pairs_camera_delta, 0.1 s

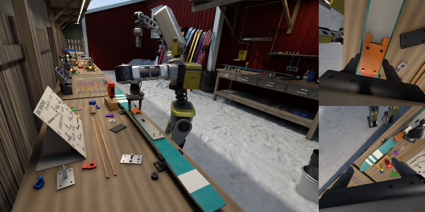R -167 -487 1237, -6 93 36, -4 36 -93, 110. L -176 22 1106, -5 93 36, -88 12 -45, 65. Base. Camera 515, 6 -93 -36

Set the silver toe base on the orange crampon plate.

L: position x=+0 y=-6 z=-2 | base forward=+0 left=+0 turn_left=+0.0
